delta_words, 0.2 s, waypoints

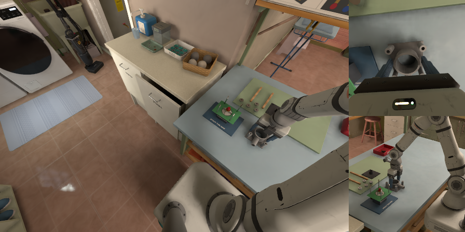R 441 596 262, 0 100 0, 73 0 -69, 78. Base. Camera 626, 0 85 53, 100 0 0

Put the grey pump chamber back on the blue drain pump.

R down 2 tipaway 0 close 19 B500500500
